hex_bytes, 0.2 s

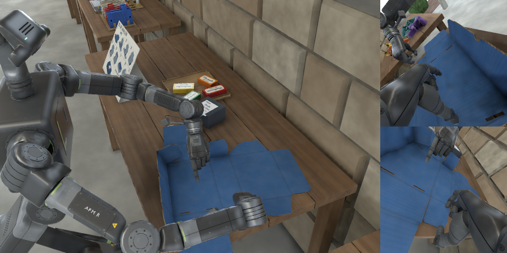R 104 944 732, 0 99 12, -1 -12 99, 30, tips 16 16 107, 17 77 108, 6 44 74, -10 40 66, -22 39 60. L -39 932 956, 0 100 0, -15 0 99, 72, tips 15 13 123, 15 -105 124, 6 -44 74, -10 -40 66, -21 -39 60. Base. Camera 973, -4 61 79, 100 6 0

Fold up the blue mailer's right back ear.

800800800800800800B0F800800800800800800800800800800800800800800800813810801800800800407800800800800800800800800800800800800800800800800800800
